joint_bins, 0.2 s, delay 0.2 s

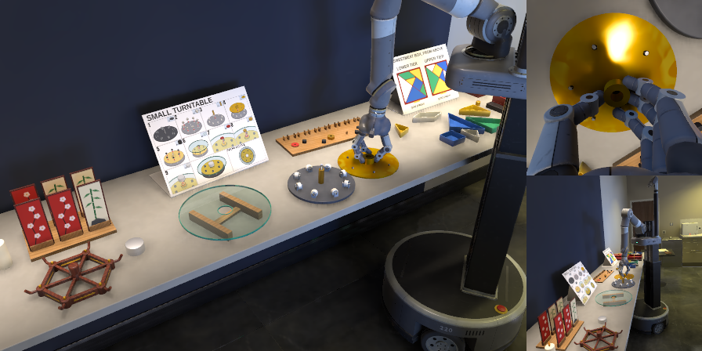R joints -36 57 -10 130 -33 -13 68, 388 148 30, 6 0 -100, 100 3 6, 34, tips 0 -26 175, 30 22 178, 0 31 178, -30 8 173. Torso joints 950. Base. Camera 79 1804 972, 35 -77 -53, -92 -40 -4

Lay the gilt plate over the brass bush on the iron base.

132 115 131 135 123 136 125 32 128 128 128 128 128 128 128 128 128 128 128 128 128 128 128 128
